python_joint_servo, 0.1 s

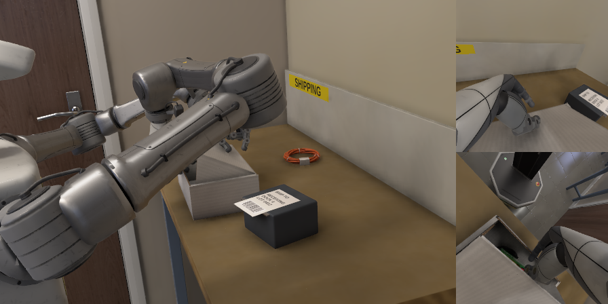R joints 108 28 -78 93 -82 74 101, 520 124 95, 74 3 -68, -65 31 -70, 1, tips 17 39 133, 17 66 135, 7 47 78, -11 44 70. L joints 64 54 -38 90 -83 64 -148, 633 78 121, -25 -56 -79, -92 40 1, 10, tips 16 -33 133, 16 -73 136, 7 -47 80, -11 -44 71. Torso joints 550. Base. Camera -45 -881 506, 53 78 -32, 81 -59 -9
right.servo_j([1.878, 0.481, -1.355, 1.616, -1.425, 1.299, 1.755])
right.gripper.move(0.001)
right.move_thumb(0.017, 0.039, 0.133)
right.move_index(0.017, 0.066, 0.135)
right.move_middle(0.007, 0.047, 0.078)
right.move_ring(-0.011, 0.044, 0.070)
left.servo_j([1.109, 0.938, -0.661, 1.564, -1.446, 1.118, -2.591])
left.gripper.move(0.010)
left.move_thumb(0.016, -0.033, 0.133)
left.move_index(0.016, -0.073, 0.136)
left.move_middle(0.007, -0.047, 0.080)
left.move_ring(-0.011, -0.044, 0.071)
torso.move(0.550)
base.move(0.000, 0.000, 0.000)

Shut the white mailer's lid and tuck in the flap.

right.servo_j([1.908, 0.471, -1.353, 1.658, -1.430, 1.308, 1.824])
right.gripper.move(0.011)
right.move_thumb(0.015, 0.030, 0.135)
right.move_index(0.016, 0.071, 0.136)
right.move_middle(0.007, 0.047, 0.079)
left.servo_j([1.090, 0.945, -0.663, 1.582, -1.456, 1.108, -2.580])
left.gripper.move(0.041)
left.move_thumb(0.010, -0.002, 0.134)
left.move_ring(-0.011, -0.043, 0.071)
